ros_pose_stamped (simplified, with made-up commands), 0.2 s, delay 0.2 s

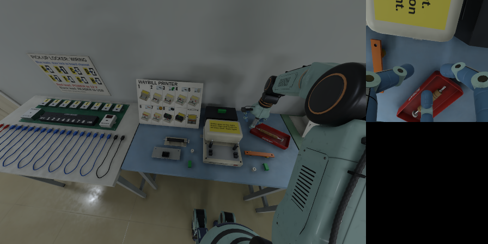R 518 -133 141, 0 0 -100, 92 -39 0, 42, tips 0 -29 147, 25 15 147, -25 14 147. Base. Camera 50 217 692, 63 6 -78, 9 -100 0
pose: {position: {x: 0.5185, y: -0.1334, z: 0.1406}, orientation: {x: 0.833, y: 0.553, z: 0.000, w: 0.001}}
gripper: {position: 0.0421}
thumb: {thumb_x: 0.0000, thumb_y: -0.0289, thumb_z: 0.1467}
index: {index_x: 0.0252, index_y: 0.0148, index_z: 0.1469}
middle: {middle_x: -0.0253, middle_y: 0.0144, middle_z: 0.1468}
base: {forward: 0.0000, left: 0.0000, turn_left: 0.000}

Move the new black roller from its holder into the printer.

pose: {position: {x: 0.5004, y: -0.0322, z: 0.1584}, orientation: {x: 0.807, y: 0.590, z: -0.002, w: -0.001}}
gripper: {position: 0.0424}
index: {index_x: 0.0254, index_y: 0.0150, index_z: 0.1470}
middle: {middle_x: -0.0260, middle_y: 0.0145, middle_z: 0.1466}
base: {forward: -0.0002, left: -0.0002, turn_left: 0.000}
